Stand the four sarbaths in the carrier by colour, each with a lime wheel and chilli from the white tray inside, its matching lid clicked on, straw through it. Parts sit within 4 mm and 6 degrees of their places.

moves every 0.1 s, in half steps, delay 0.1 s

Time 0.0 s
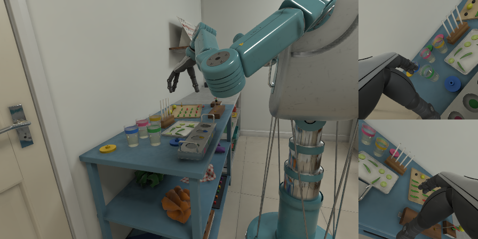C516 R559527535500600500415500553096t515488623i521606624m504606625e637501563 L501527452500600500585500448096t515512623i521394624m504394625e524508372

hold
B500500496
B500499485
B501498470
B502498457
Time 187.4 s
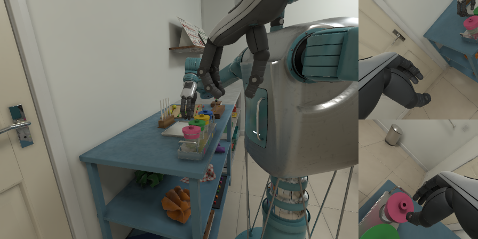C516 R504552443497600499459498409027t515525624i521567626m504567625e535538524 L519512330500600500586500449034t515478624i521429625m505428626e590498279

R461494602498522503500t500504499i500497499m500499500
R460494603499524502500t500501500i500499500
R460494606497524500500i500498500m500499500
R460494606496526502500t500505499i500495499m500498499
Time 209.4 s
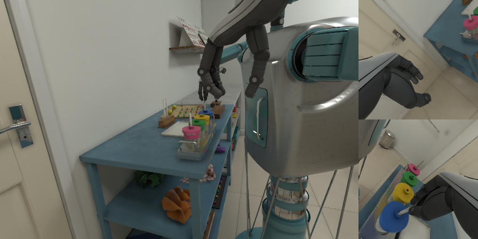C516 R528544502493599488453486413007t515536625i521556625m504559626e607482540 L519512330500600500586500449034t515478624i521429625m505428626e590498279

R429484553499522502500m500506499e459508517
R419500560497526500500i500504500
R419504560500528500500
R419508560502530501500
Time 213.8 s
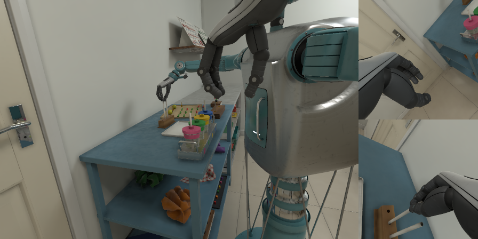C516 R471550544487599495409486461000t516542625i521552625m503556626e568506548 L519512330500600500586500449034t515478624i521429625m505428626e590498279

R523432453500482500500
R537448426500476500500
R546462410500470500500
R546468406498468499500
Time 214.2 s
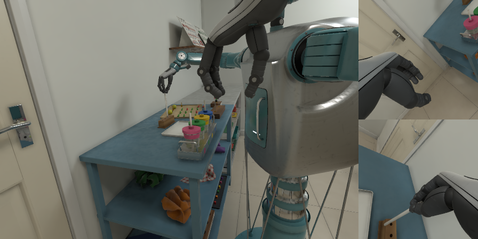C516 R477537532488599493416486447000t516542625i521552625m503556626e571502549 L519512330500600500586500449034t515478624i521429625m505428626e590498279

R546474406498466499500
R547476404498464499500
R547474404498464499500
R547474404498462499500
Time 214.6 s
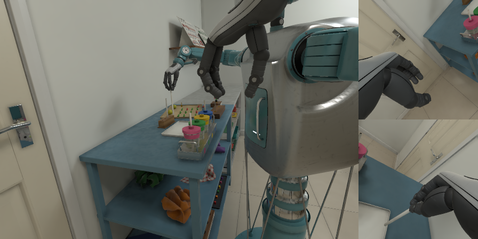C516 R489530509491599490434487426000t516542625i521552625m503556626e575498549 L519512330500600500586500449034t515478624i521429625m505428626e590498279

R546476406498462499500
R546476406498464499500t498504499m501496498
R546476406497464500500
R547478404498464499500
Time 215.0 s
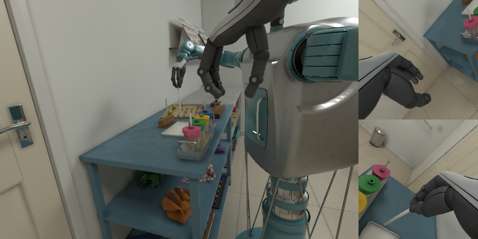C516 R499525489494599488457486411000t516542625i521551625m504556626e570502549 L519512330500600500586500449034t515478624i521429625m505428626e590498279

R546478403498466499500e442528492
R545480404498468499500e434526486
R544486409500472500500
R540494418500476500500
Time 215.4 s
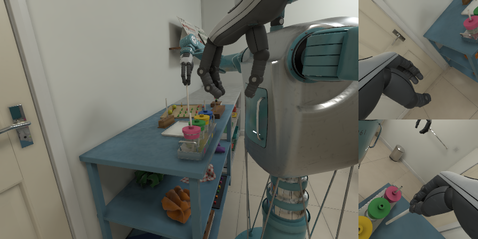C516 R508521471497599487477486404000t515542625i521551625m504556626e560506547 L519512330500600500586500449034t515478624i521429625m505428626e590498279

R531504438498482499500
R521510459498488499500
R511508481
R502504494
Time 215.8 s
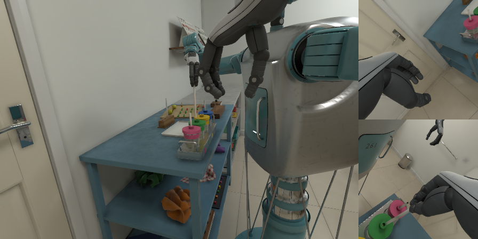C516 R514522459498599487488487402000t515542625i521551625m504556626e549510543 L519512330500600500586500449034t515478624i521429625m505428626e590498279

hold
hold
R503506507
R506512512
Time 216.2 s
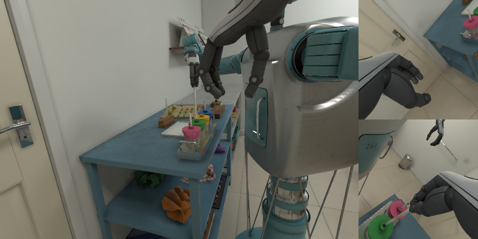C516 R514523459499599486488486402000t515542625i521551625m504556626e549511543 L519512330500600500586500449034t515478624i521429625m505428626e590498279

R505518511
R502520504
R500514500
hold
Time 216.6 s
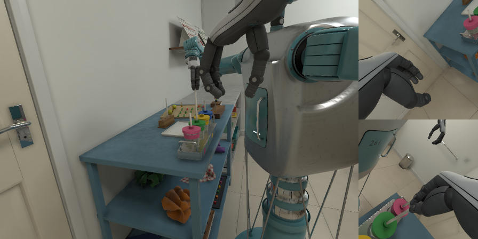C516 R515526460499599486488486402000t515542625i521551625m504556626e553511544 L519512330500600500586500449034t515478624i521429625m505428626e590498279

hold
hold
R494524505495500497500
R490550510490500493500
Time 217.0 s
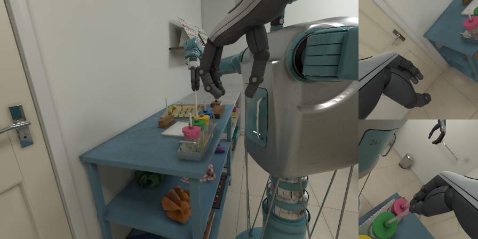C516 R514528460499599485488485402000t515542625i521551625m504556626e554511545 L519512330500600500586500449034t515478624i521429625m505428626e590498279

R490566510489500492500
R494570505490500493500
R498572499493500495500
R502568494t498505498i500501500
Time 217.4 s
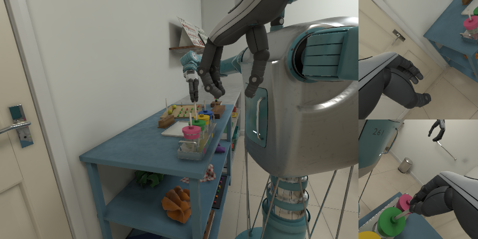C516 R513543461505597478487479403000t515542625i521551625m504556626e560514546 L519512330500600500586500449034t515478624i521429625m505428626e590498279

R503554495
R503538495502500501500
R505516493511500505500
R505498489519500508500
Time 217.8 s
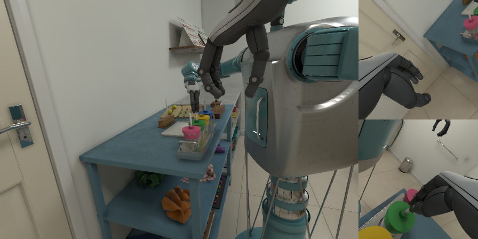C516 R514552460504598479487480403000t516542625i521552625m504556626e561515546 L519512330500600500586500449034t515478624i521429625m505428626e590498279

R506488487521500512500
R506492487518500510500
R503504495508500503500
R498516503495500497500
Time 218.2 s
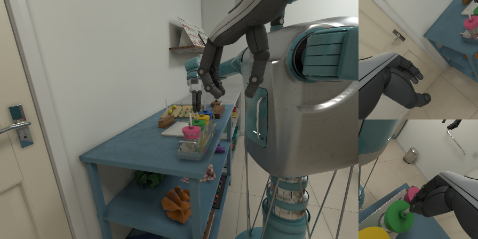C516 R515550458497600492488492401000t516542625i521552625m504556626e556517544 L519512330500600500586500449034t515478624i521429625m505428626e590498279

R498514506
hold
hold
hold
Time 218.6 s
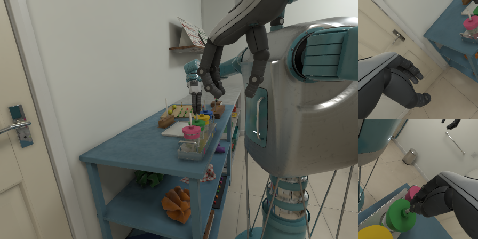C516 R515552459499599489488489401000t516542625i521552625m504556626e558517545 L519512330500600500586500449034t515478624i521429625m505428626e590498279

R500504500t499502499m500498499
R500508500t500499500m500499500
R500510500i500501500m500501500
Rt500498500i500502500m500502500
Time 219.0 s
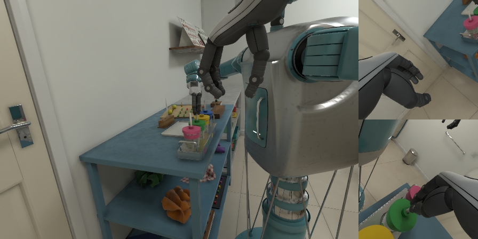C516 R515553459499599489488489401000t516541625i521552625m504556626e558517545 L519512330500600500586500449034t515478624i521429625m505428626e590498279

R500484500t500498500i500503500m500503500
R498456503t500497500i500504500m500503500
R492438519500504500500t500491500i500510501m500508500
R483436539500508500500t500488500i500512501m500509500
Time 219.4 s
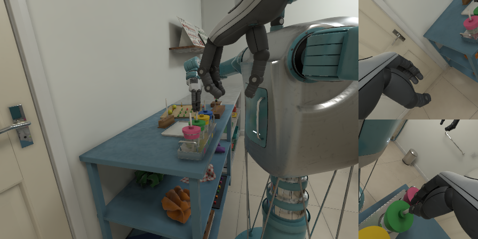C516 R514548460499599489488489401004t516539625i521556624m504560626e557516545 L519512330500600500586500449034t515478624i521429625m505428626e590498279

R471458565497512500500i500509501m500506500
R463482589497516500500m500502499
R459498598500518500500
R459504598500518500500
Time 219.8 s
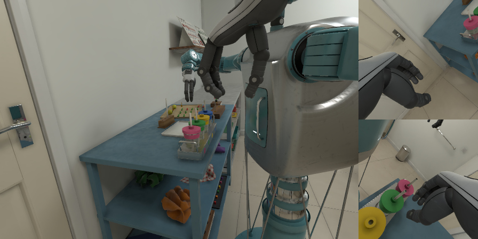C516 R508540475498599488478488403024t515528625i521566626m504567626e565508548 L519512330500600500586500449034t515478624i521429625m505428626e590498279

R459506598500518500500
R459508598500520500500
R459510598502520501500
R459510598502520501500
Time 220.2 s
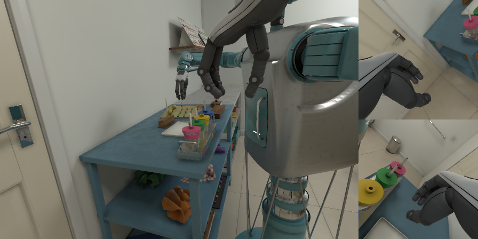C516 R498542496496599488465487407024t515527625i521566626m504566625e572501549 L519512330500600500586500449034t515478624i521429625m505428626e590498279

R459508598500520500500
R459508598500520500500
R457508597500520500500
R458508595502520501500
